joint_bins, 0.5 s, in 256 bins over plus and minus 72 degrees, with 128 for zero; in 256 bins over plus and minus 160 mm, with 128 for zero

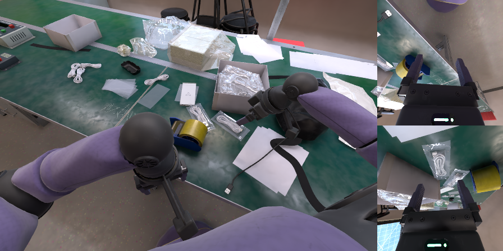R joints -1 65 2 107 69 -68 -12, 350 -318 850, 38 18 -91, -42 91 0, 68. L joints 63 12 -73 126 68 -116 104, 225 -18 903, 0 0 -100, 0 100 0, 68. Torso joints 338. Camera 115 -29 1249, 54 -21 -82, -36 -93 0

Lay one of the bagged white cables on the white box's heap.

138 121 117 120 122 130 125 255 128 128 128 128 128 128 128 255 128
